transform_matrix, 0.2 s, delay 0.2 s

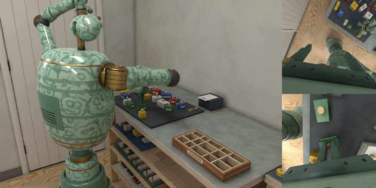R 446 -63 63, 0 0 -100, 100 9 0, 13. L 287 240 485, 10 0 -100, 0 -100 0, 110. Base. Camera -712 -1022 680, 72 60 -34, 64 -77 -1
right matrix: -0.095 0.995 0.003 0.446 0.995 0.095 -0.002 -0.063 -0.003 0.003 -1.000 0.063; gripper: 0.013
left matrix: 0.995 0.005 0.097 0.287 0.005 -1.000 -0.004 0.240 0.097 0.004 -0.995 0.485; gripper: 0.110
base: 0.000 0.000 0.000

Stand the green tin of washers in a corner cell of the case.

right matrix: -0.095 0.995 0.004 0.446 0.995 0.095 -0.002 -0.063 -0.003 0.004 -1.000 0.085; gripper: 0.000
